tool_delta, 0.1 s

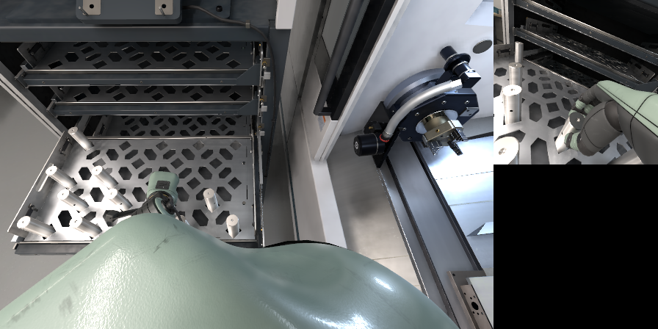R -280 675 314, -27 96 10, -1 -11 99, 29, tips 19 31 149, 31 79 150, 7 79 150, -14 52 67. Base. Head 45 57. Camera 811, 0 84 54, 100 0 0

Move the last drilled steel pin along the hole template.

R500503501502500500485t503528491i498487496m500485494r500500500 B500500500
